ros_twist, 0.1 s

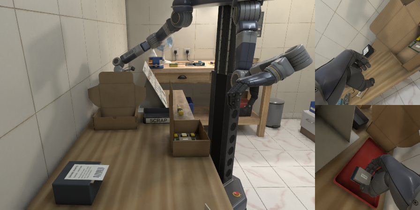R 345 -513 859, 1 2 -100, 49 87 2, 35, tips 15 22 124, 20 72 125, 4 72 125, -13 67 121, -27 69 109. L 413 418 1036, 34 -8 -94, -71 64 -31, 31, tips 15 -24 124, 21 -70 125, 4 -70 125, -13 -70 122, -28 -73 109. Base. Camera 1067 809 1289, -58 -75 -32, -79 62 -1

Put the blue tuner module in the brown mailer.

right_twist: {linear: {x: 0.076, y: 0.089, z: 0.193}, angular: {x: -0.02, y: 0.00, z: 0.09}}
right_gripper: {position: 0.020}
right_thumb: {thumb_x: 0.000, thumb_y: 0.000, thumb_z: 0.000}
right_index: {index_x: 0.000, index_y: 0.000, index_z: 0.000}
right_middle: {middle_x: 0.000, middle_y: 0.000, middle_z: 0.000}
right_ring: {ring_x: 0.000, ring_y: 0.000, ring_z: 0.000}
right_little: {little_x: 0.000, little_y: 0.000, little_z: 0.000}
left_twist: {linear: {x: -0.003, y: -0.002, z: 0.002}, angular: {x: 0.00, y: 0.00, z: 0.00}}
left_gripper: {position: 0.031}
left_thumb: {thumb_x: 0.000, thumb_y: 0.000, thumb_z: 0.000}
left_index: {index_x: 0.000, index_y: 0.000, index_z: 0.000}
left_middle: {middle_x: 0.000, middle_y: 0.000, middle_z: 0.000}
left_ring: {ring_x: 0.000, ring_y: 0.000, ring_z: 0.000}
left_little: {little_x: 0.000, little_y: 0.000, little_z: 0.000}
cmd_vel: {linear: {x: 0.000, y: 0.000}, angular: {z: 0.00}}
